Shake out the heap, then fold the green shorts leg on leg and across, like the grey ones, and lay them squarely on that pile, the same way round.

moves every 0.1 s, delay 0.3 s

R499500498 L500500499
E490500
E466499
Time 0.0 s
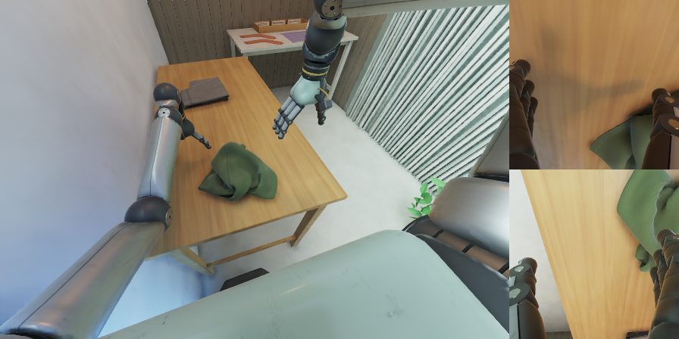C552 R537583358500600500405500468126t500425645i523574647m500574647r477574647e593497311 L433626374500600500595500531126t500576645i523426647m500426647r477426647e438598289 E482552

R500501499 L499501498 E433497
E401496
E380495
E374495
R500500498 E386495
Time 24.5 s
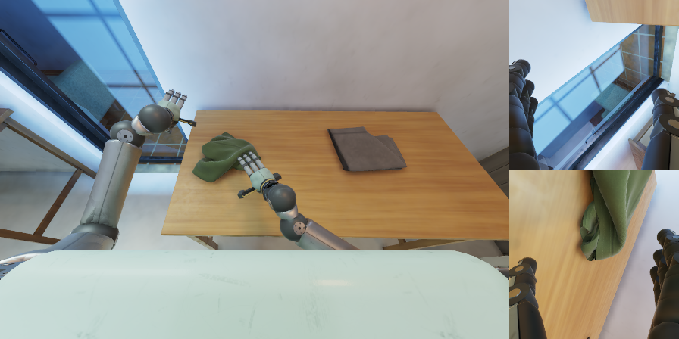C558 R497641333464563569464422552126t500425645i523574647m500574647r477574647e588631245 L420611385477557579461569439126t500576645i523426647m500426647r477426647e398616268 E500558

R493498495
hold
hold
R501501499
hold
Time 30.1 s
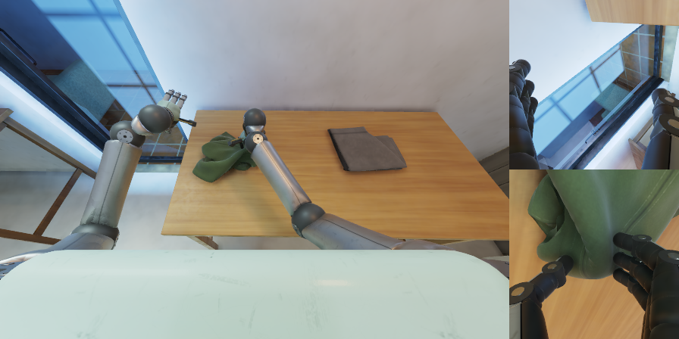C558 R493652371489597523457474586042t500469645i523528647m500528647r477528647e540621282 L421611384477557579462569439126t500576645i523426647m500426647r477426647e398616268 E500558

Rt500506500i500495500m500495500r500495500
Rt500505500i500495500m500495500r500495500
Rt500506500i500495500m500495500r500495500
Rt500506500i500495500m500495500r500495500
Rt500506500i500495500m500495500r500495500
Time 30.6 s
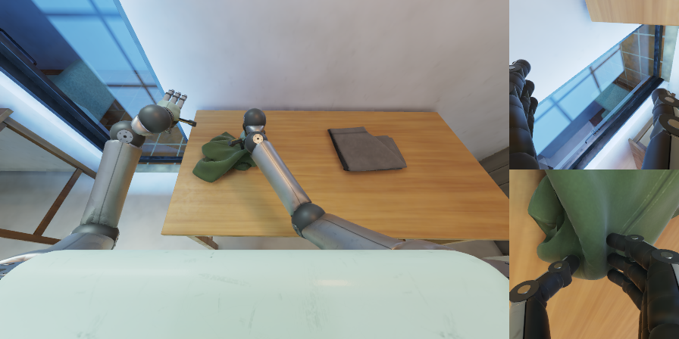C558 R493652371489597523457474586028t500476645i523521647m500521647r477521647e540621282 L421611384477557579462569439126t500576645i523426647m500426647r477426647e399616268 E500558

Rt500506500i500495500m500495500r500495500
Rt500506500i500495500m500494500r500495500
Rt500506500i500495500m500494500r500494500
Rt500506500i500494500m500494500r500494500
Rt500506500i500494500m500494500r500494500
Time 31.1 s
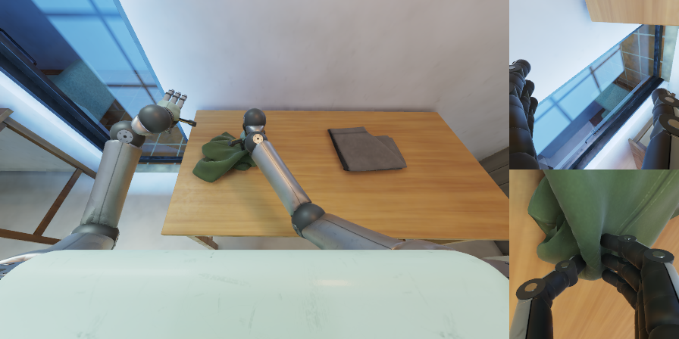C558 R493652371489597523457474586014t500483645i523514647m500515647r477515647e540621282 L421611384477557579462569439126t500576645i523426647m500426647r477426647e399616268 E500558

Rt500506499i500494499m500493499r500494499
Rt500507499i500494499m500493499r500494499
Rt500507499i500494500m500492499r500494500
Rt500502499i500494500m500497499r500495500
Ri500494499r500495499
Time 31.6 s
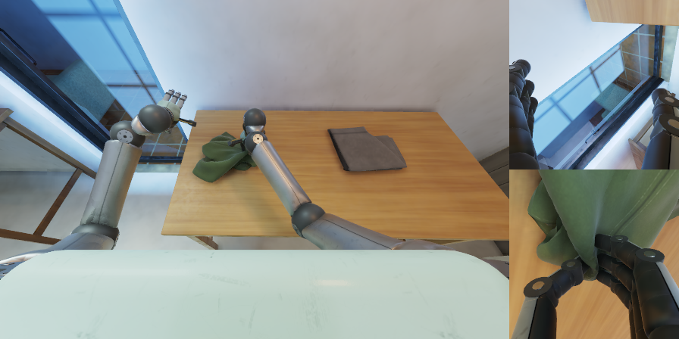C558 R493652371489597523457474586003t500488646i523508647m500509648r477508647e540621282 L421611384477557579462569439126t500576645i523426647m500426647r477426647e399616268 E500558

Rt500513494i500495497m500490496r500495497
Rt500523489i500491495m500485494r500491495
Rt500531482i500487492m500481491r500487493
Rt500530482m500480490
Rm500478490
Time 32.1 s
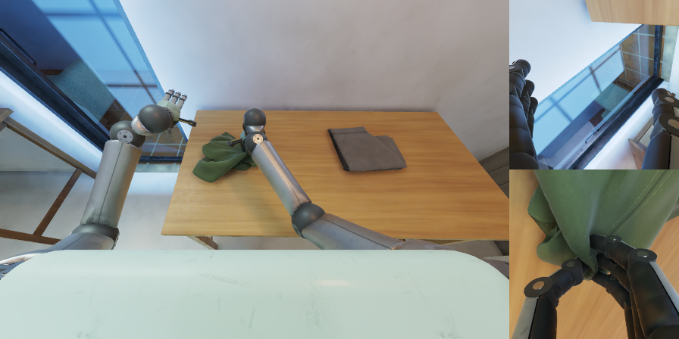C558 R493652371489597523457474586003t500488646i523503647m500509648r477502647e540621282 L421611384477557579462569439126t500576645i523426647m500426647r477426647e399616268 E500558

Rt500526484r500496498
Ri500493497
hold
Rt500524485
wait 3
Re497494507
R502500500
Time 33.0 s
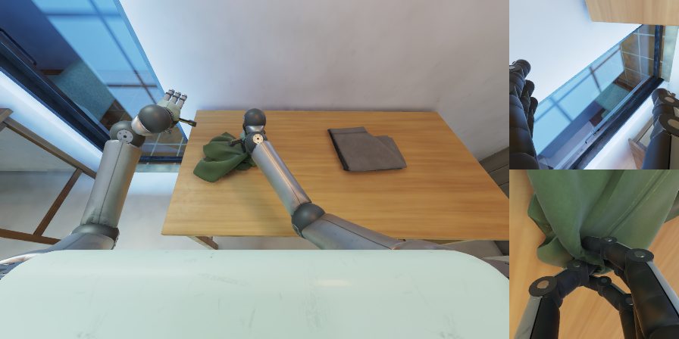C558 R493652371489597523457474586000t500495644i523497644m500514650r477490640e540621282 L421611384477557579462569439126t500576645i523426647m500426647r477426647e399616268 E500558

R501500500e496493509
Re495492510
Re495492510
Re495492509
hold
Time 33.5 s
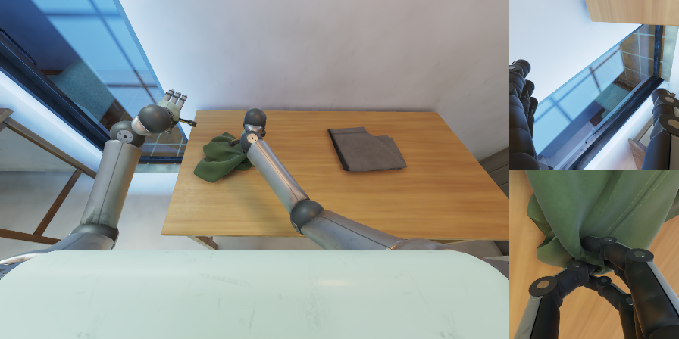C558 R493652371488597523457474586000t500495644i523496644m500514650r477490640e539619284 L421611384477557579462569439126t500576645i523426647m500426647r477426647e398616268 E500558

hold
hold
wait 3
R503484499503500501500
R504467499506500503500
R504460498507500504500
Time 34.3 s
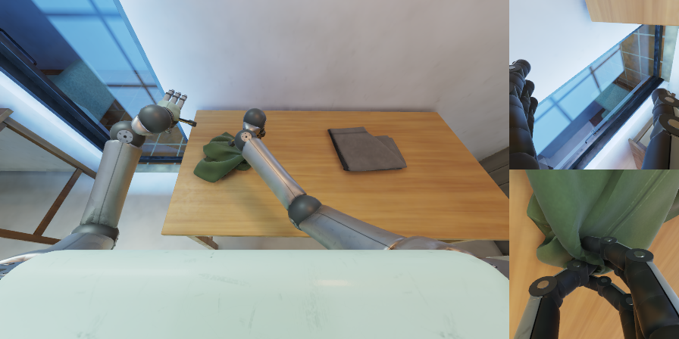C558 R493652371488597523457474586000t500495644i523496644m500514650r477490640e538617286 L421611384477557579461569439126t500576645i523426647m500426647r477426647e398616268 E500558

R504461498507500504500
R504461498507500503500e518492515
R504460499507500503500e518489517
R504461499507500503500
R504461498507500504500
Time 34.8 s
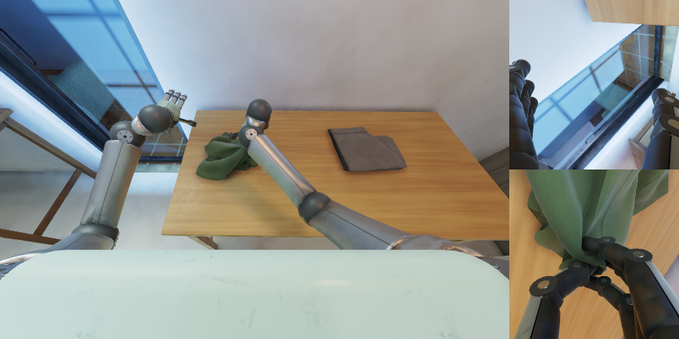C558 R494638371484594531458465584000t500496644i523495643m500514650r477490640e546617289 L421611384477557579461569439126t500576645i523426647m500426647r477426647e398616268 E500558

R504460498507500504500
R505460498508501504500
R505461498508501504500e512487514
R505461498509501504500e512486514
R505461499509501504500
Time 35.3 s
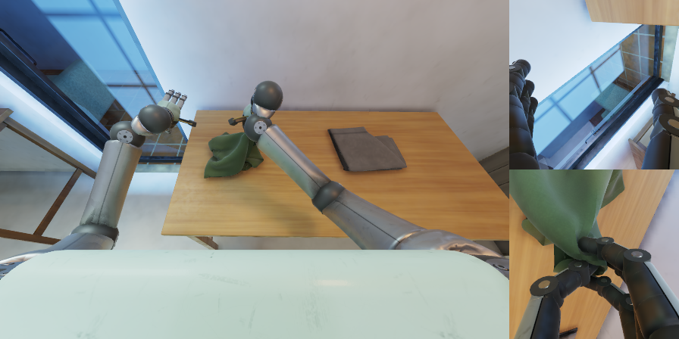C558 R496615371478587545461450577000t500497644i523493642m500515650r477490640e556612296 L421611384477557579461569439126t500576645i523426647m500426647r477426647e398616268 E500558

R506461498509501504500m500473488
R506461498509501504500
R506461497509501504500
R506461498509501504500e508483513
R506461498510502504500e508482513
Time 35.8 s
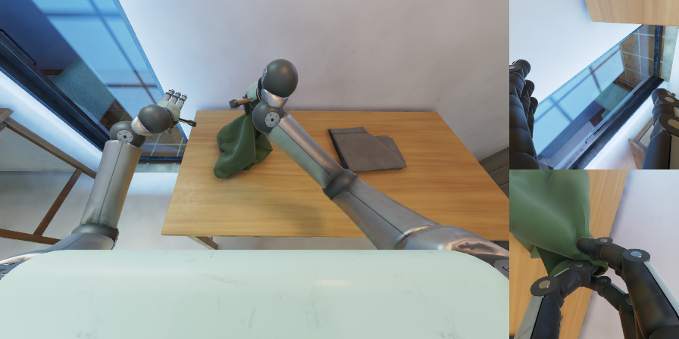C558 R498593370473576559467435569000t500498643i523492641m500515650r477490640e563606303 L420611384477557579462569439126t500576645i523426647m500426647r477426647e398616268 E500558

R506461497510502504500e505484511
R506461497509501504500e503485510
R506461498509501504500e502484510
R507461498509501504500e503484510
R507461497510501504500
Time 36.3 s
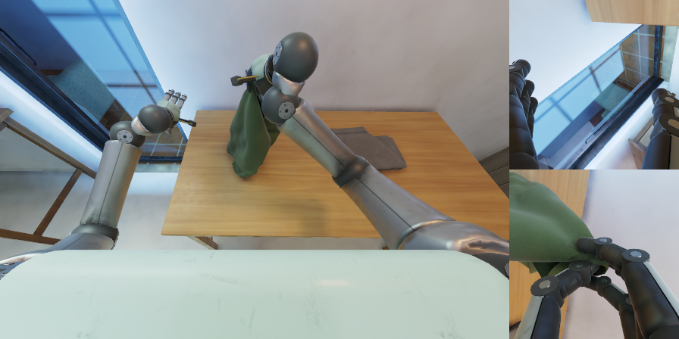C558 R501572370470563572474422557000t500498643i523491641m500515650r477490640e568598308 L420611384477557579462569439126t500576645i523426647m500426647r477426647e398616268 E500558

R507461497510501504500
R507461498509501504500
R507462498509502504500
R507462497510502504500
R508462497510501504500e498484507
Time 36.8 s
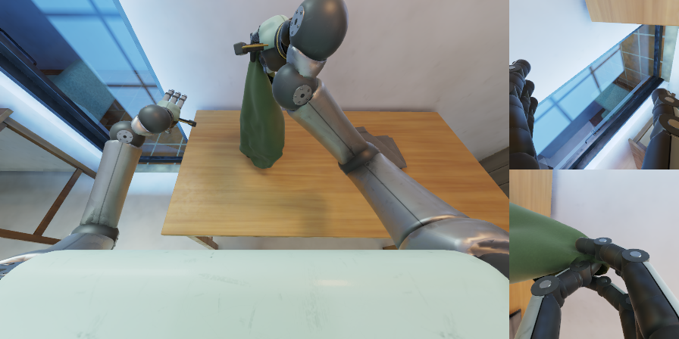C558 R504550370467547582481412543000t500499643i523491641m500516650r477490640e570590313 L420611384477557579461569439126t500576645i523426647m500426647r477426647e398617268 E500558

R508462497510501504500
R508461497510502504500
R508462497509501504500
R508465498509501503500
R505478498506501502500
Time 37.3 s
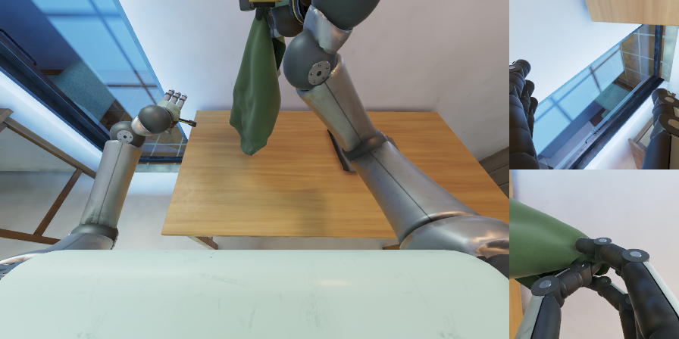C558 R507529370466530589489404527000t500499642i523491641m500516650r477490640e570582317 L420611384477557579461569439126t500576645i523426647m500426647r477426647e398616268 E500558

hold
R501500498
hold
hold
hold
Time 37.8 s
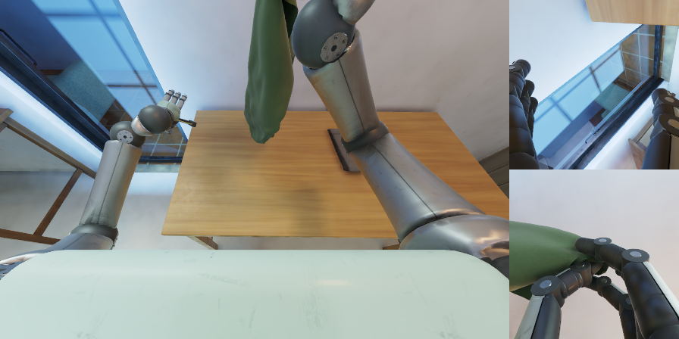C558 R510514370467518593494402517000t500500642i523491641m500516651r477490640e567577319 L420611384477557579461569439126t500576645i523426647m500426647r477426647e398616268 E500558

hold
R501500497
hold
hold
hold
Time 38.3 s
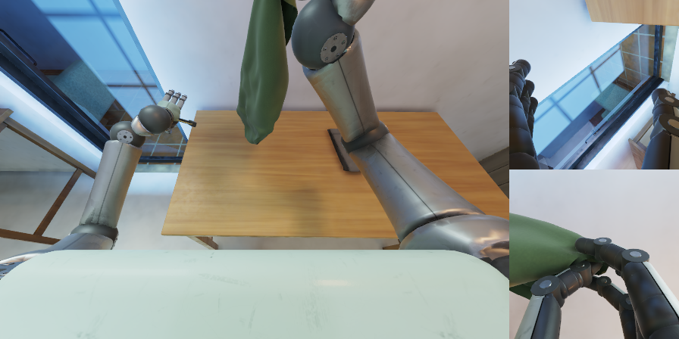C558 R510515370467518593494402517000t500500642i523491641m500516651r477490640e567577319 L420611384477557579461569439126t500576645i523426647m500426647r477426647e398616268 E500558

hold
hold
hold
hold
hold
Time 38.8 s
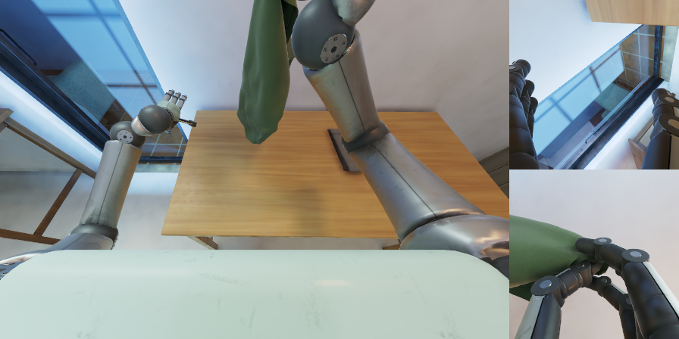C558 R510515369467518593494402516000t500500642i523491641m500516651r477490640e568577319 L420611384477557579461569439126t500576645i523426647m500426647r477426647e398616268 E500558

E500496
E500477
E500452
E500433
E500434
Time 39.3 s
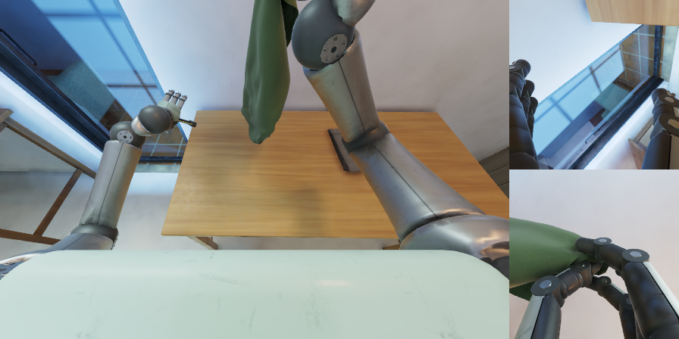C558 R510515369467518593494402517000t500500642i523491641m500516651r477490640e568577319 L420611384477557579461569439126t500576645i523426647m500426647r477426647e398616268 E500558

E500456
hold
hold
hold
hold
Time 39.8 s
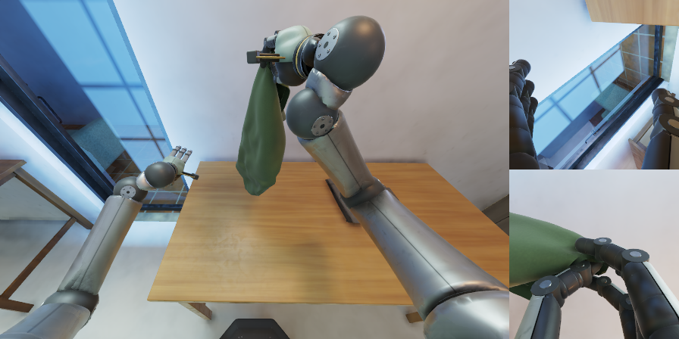C542 R510520365467518593494402517000t500500642i523491641m500516651r477490640e568582315 L420617380477557579462569439126t500576645i523426647m500426647r477426647e398622263 E500542

hold
hold
hold
hold
hold
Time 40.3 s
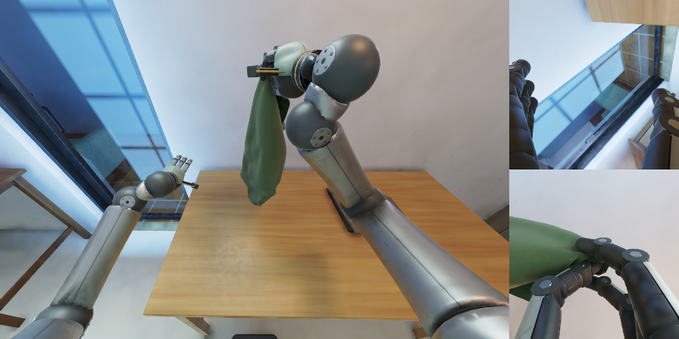C541 R510521365467518593494402517000t500500642i523491641m500516651r477490640e568583315 L420618380477557579462569439126t500576645i523426647m500426647r477426647e398622263 E500540

hold
hold
hold
hold
hold
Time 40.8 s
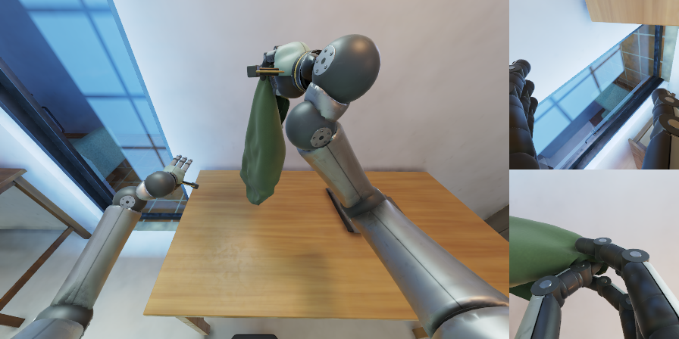C541 R510521365467518593494402517000t500500642i523491641m500516651r477490640e568583315 L420618380477557579462569439126t500576645i523426647m500426647r477426647e398622263 E500540

hold
hold
hold
hold
hold
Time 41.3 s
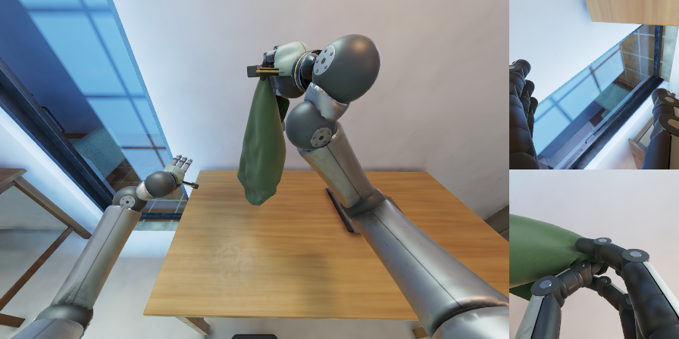C541 R510521365467518593494402517000t500500642i523491641m500516651r477490640e568583315 L420618380477557579462569439126t500576645i523426647m500426647r477426647e398622263 E500540

hold
hold
hold
hold
hold
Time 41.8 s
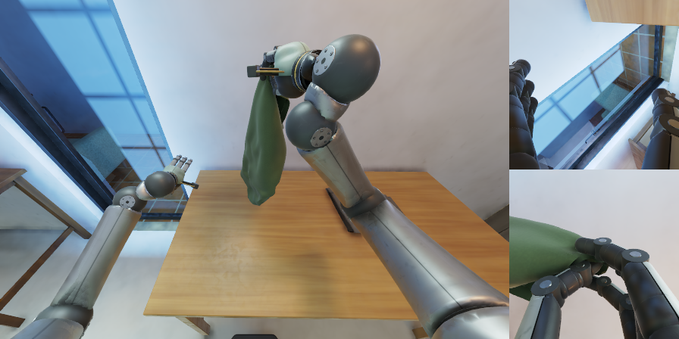C541 R510521365467518593494402517000t500500642i523491641m500516651r477490640e568583315 L420618380477557579462569439126t500576645i523426647m500426647r477426647e398622263 E500540

hold
hold
hold
hold
hold
